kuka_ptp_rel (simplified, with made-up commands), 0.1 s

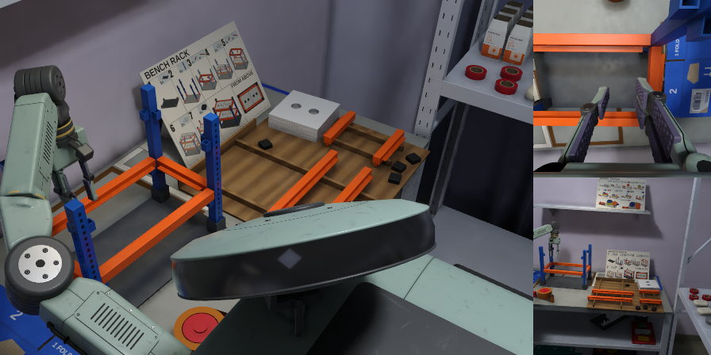R joints -16 113 81 61 65 115 130, 754 -180 264, -18 0 -98, 5 100 -1, 36. Torso joints 617. Base. Camera -38 352 1043, 43 -65 -63, -83 -56 2

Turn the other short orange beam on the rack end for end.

PTP_REL {A1 -0.30, A2 -0.16, A3 -0.03, A4 0.47, A5 0.01, A6 -0.18, A7 -0.11}
